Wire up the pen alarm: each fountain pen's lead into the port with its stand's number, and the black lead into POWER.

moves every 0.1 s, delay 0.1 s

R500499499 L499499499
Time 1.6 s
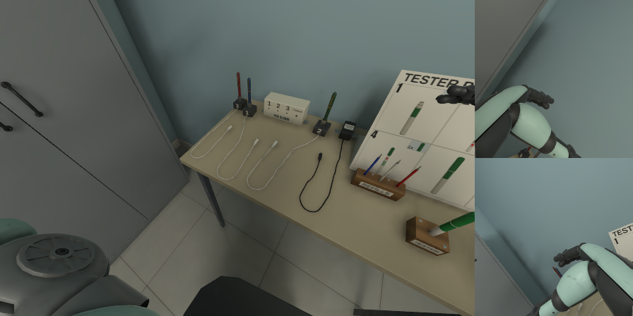C549 R563534290405506531530489595081t513490603i518589604m503590605e610598216 L475492333581507559559504419080t513510603i518411604m503411605e384511278 E524539

B501502504
B504506514
R498498500 B509512527
B513517540
B516522551
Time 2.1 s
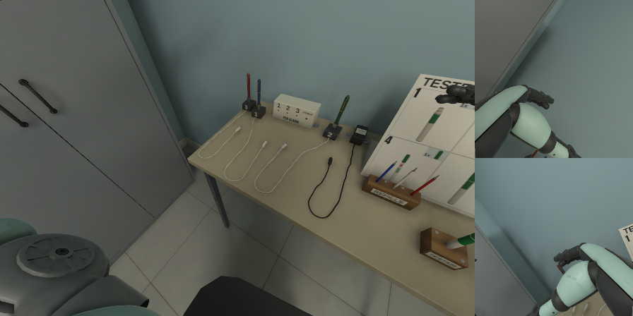C549 R563534291405505531530489595081t513490603i518589604m503590605e610598215 L475492334581507559559504419080t513510603i518411604m503411605e385512280 E524539

B518527560
L497498498 B520531567
B521532571
B522532573
B521532572
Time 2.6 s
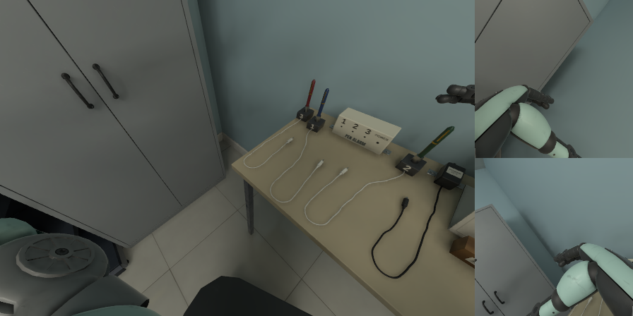C549 R563534290405506531530489595081t513490603i518589604m503590605e611597211 L475492333581507559559504419080t513510603i518411604m503411605e387512278 E524539

B520531568
B519528562
B516524554
B513519543
B510513531
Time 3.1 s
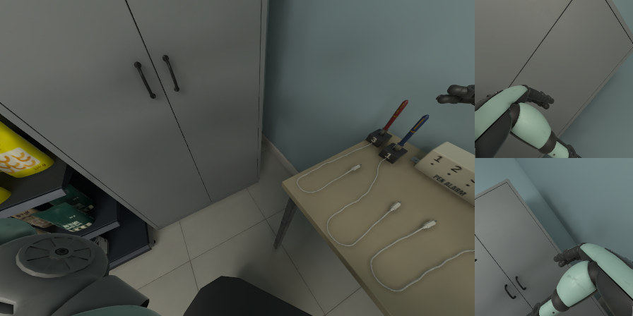C550 R563534290405506531530489595081t513490603i518589604m503590605e612597212 L475492333581507559559504419080t513510603i518411604m503411605e387512277 E524539

B506508518
hold
R502499497
hold
hold
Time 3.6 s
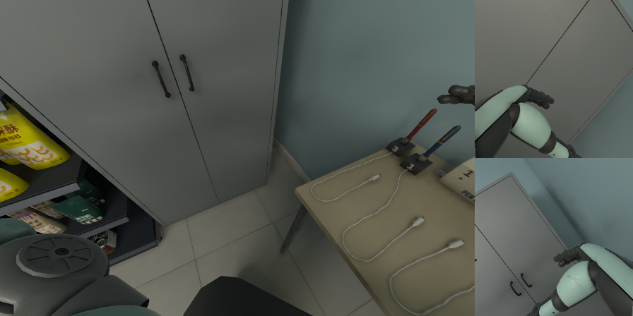C549 R563534290405506531530489595081t513490603i518589604m503590605e610598216 L475492333581507559559504419080t513510603i518411604m503411605e384511278 E524539

hold
hold
hold
hold
hold
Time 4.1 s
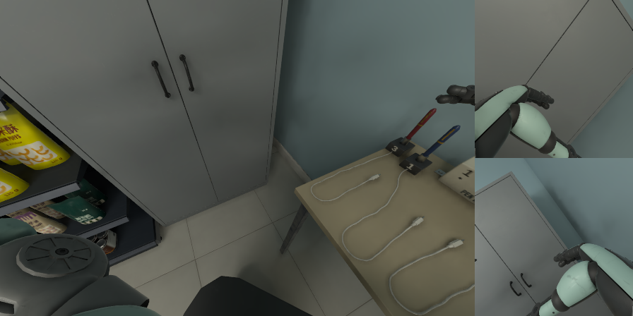C549 R563534290405506531530489595081t513490603i518589604m503590605e610597216 L475492333581507559559504419080t513510603i518411604m503411605e385512278 E524539

E487500
E460500
E425500
E395500
E377500
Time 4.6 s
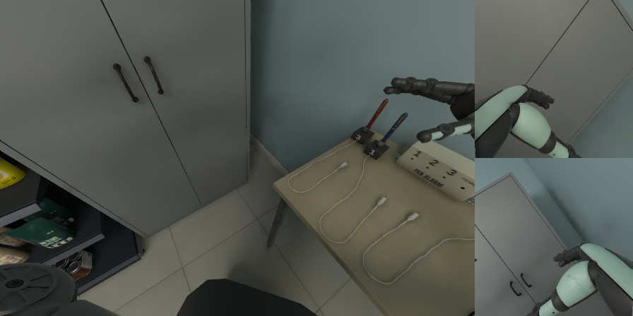C550 R550534302401506512511489599081t513490603i518589604m503590605e611597239 L455492327568507573573504432080t513510603i518411604m503411605e377511254 E512539

E375500
E390500
E419500
hold
hold
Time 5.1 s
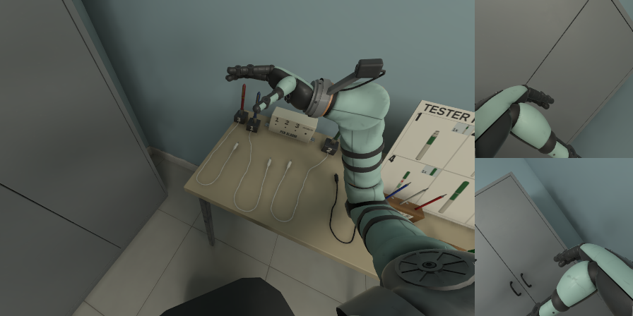C550 R502534318411506456455489589081t513490603i518589604m503590605e587598298 L408492286516507598599504483080t513510603i518411604m503411605e383512183 E479539

hold
hold
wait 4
Ri499500500m500489500
Ri497500500m500467492
Ri496500500m501453473
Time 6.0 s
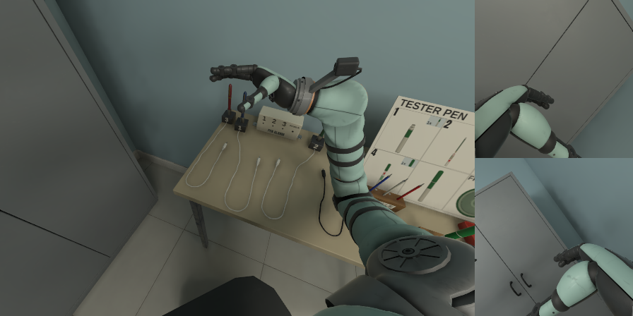C549 R498534318412506452452489587081t513490603i518589604m503587605e584598302 L406492283512507599599504487080t513510603i518411604m503411605e385512179 E476539

Ri496500500m502461461
Rm502481467
hold
Rm500499494
hold
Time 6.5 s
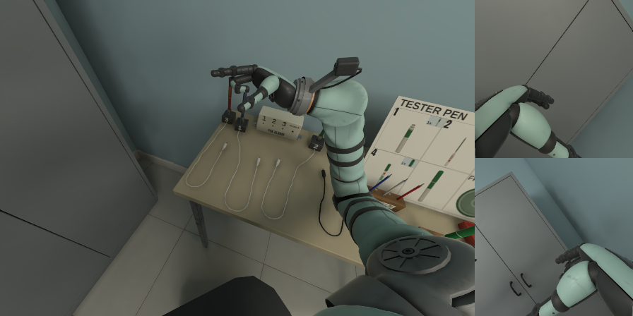C549 R498534318412506452452489587061t513490603i513589604m505537564e584598302 L406492283512507599599504487080t513510603i518411604m503411605e385512179 E476539

R500499499
R496499496498498499500
R489499491495495497500
R480499485492493494500
R473502478489490491500e491481520
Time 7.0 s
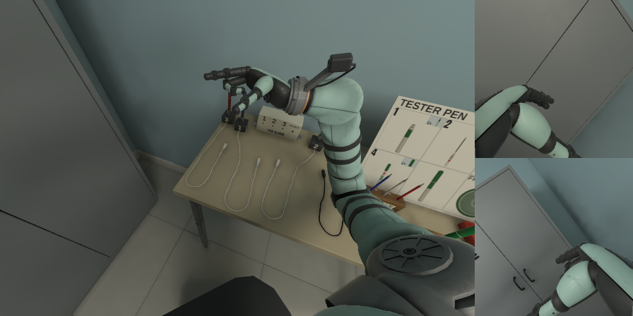C549 R494535315415506447447496585061t513489603i513589604m505537563e583596303 L406492283512507599599504487080t513510603i518411604m503411605e385512179 E476539

R467505472486489487500e489474523
R465510468483490482500e486468526
R465516466481492476500e484461527
R468524467480496471500e484454527
R473531471480502467500e485447524
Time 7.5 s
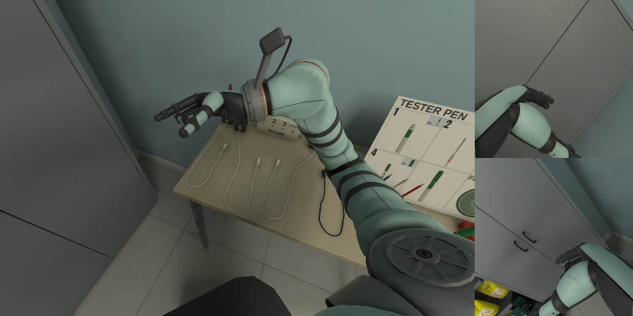C549 R476542298429513431440540569061t513489603i513589604m505537563e576581316 L406492283512507599599504488080t513510603i518411604m503411605e385512179 E476539

R482538479482510464500e486443520
R492542491485518462500e489439515
R503542504488526462500e491437509
R513539517492534464500e495437503
R524533529496540468500e498439496
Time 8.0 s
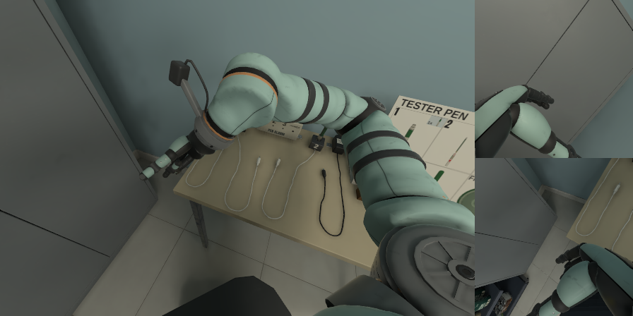C549 R471565294426542447505582557061t513489603i513589604m505537563e569550326 L406492282512507599599504488080t513510603i518411604m503411605e385512178 E476539

R533525537500545473500e502445492
R540516540503547477500e503449489
R544507540505547482500e505453485
R545500538507545487500e508460484
R544496532508541490500e509468485
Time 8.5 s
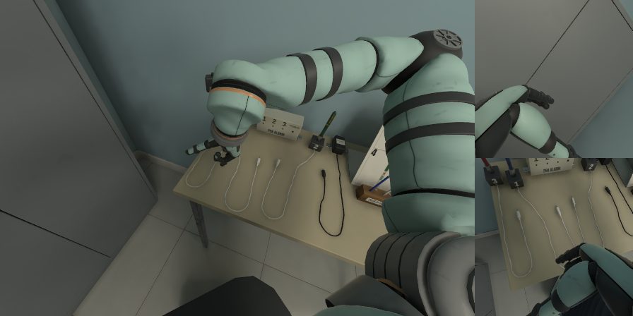C549 R491576317433573513574565518061t513489603i513589604m505537563e572521321 L406492283512507599599504487080t513510603i518411604m503411605e385512179 E476539

R541492526508536493500e507475486
R535492520507531495500e506482489
R528493513505524497500e504485490
R519494508504516498500e503490493
R510496504503508499500e500496497
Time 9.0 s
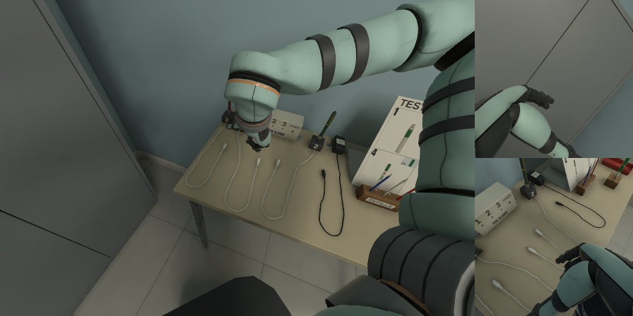C549 R511573331460574554579558479061t513489603i513589604m505537563e577508313 L406492283512507599599504487080t513510603i518411604m503411605e385512179 E476539

hold
hold
hold
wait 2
R501498499
R502498498
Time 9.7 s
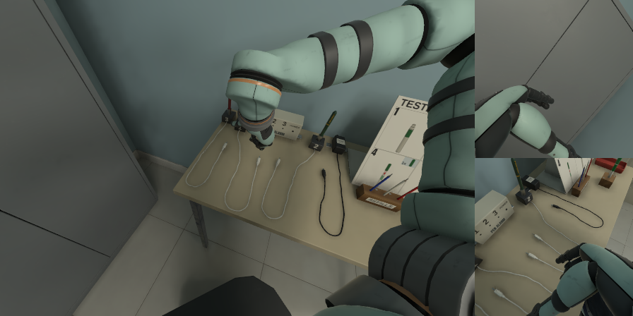C549 R512573332463573557579557477061t513489603i513589604m505537563e577507312 L406492282512507599599504487080t513510603i518411604m503411605e385512179 E476539

hold
hold
R504510503499500498500t500501500i500496501
R508524508498500495500t500506501i500490498
R511535513498500493500t500509499i500485490
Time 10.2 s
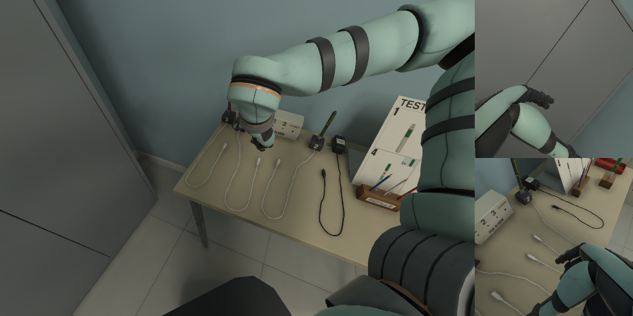C549 R514576333465575556580555476058t513490603i513586605m505537563e577507312 L406492282512507599599504487080t513510603i518411604m503411605e385512179 E476539

R514542515498500492500t500512494i500486487
R515545516498500492500t500513488i500497494
R515545516498499492500t500510490i500500498
R515543515498499492500t499502500i500496498m500500499
R513538513498500493500t500498501i500498497
